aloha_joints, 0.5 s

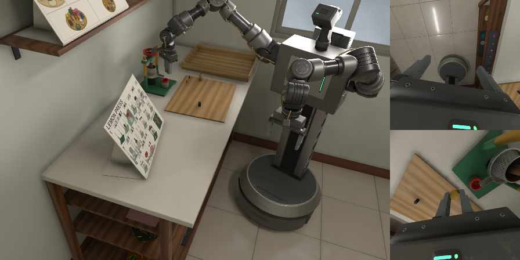R joints -21 133 -22 87 -42 42 -62, 385 -685 160, 0 0 -100, -21 -98 0, 23. L joints 126 0 -128 66 -72 48 152, 607 102 234, 0 0 -100, 0 -100 0, 110. Torso joints 627. Base. Camera 1576 373 1001, -64 -46 -62, -61 79 5
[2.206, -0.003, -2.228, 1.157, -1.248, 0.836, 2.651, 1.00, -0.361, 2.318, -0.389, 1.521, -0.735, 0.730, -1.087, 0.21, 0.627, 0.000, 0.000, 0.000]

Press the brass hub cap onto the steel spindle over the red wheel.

[2.206, -0.005, -2.228, 1.155, -1.249, 0.837, 2.651, 1.00, -0.533, 2.411, -0.503, 1.053, -0.702, 1.157, -1.276, 0.00, 0.626, 0.000, 0.000, 0.000]
